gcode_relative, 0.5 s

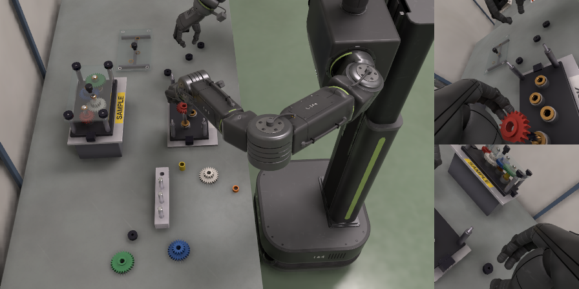R 481 -165 152, 0 0 -100, 98 18 0, 20, tips 13 23 105, 20 55 105, 6 56 105, -8 34 55, -18 33 50. L 500 67 116, 0 0 -100, -50 87 0, 37, tips 13 -14 105, 20 -63 105, 5 -63 105, -8 -36 47, -18 -35 42. Base. Camera 457 1000 1173, -3 -60 -80, -100 5 0

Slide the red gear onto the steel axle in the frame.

T1 G91 G1 X0.0 Y0.0 Z0.0 A0.0 B0.0 C0.0 S20.1
T2 G91 G1 X0.7 Y-0.7 Z-21.4 A0.0 B-0.2 C0.0 S21.4
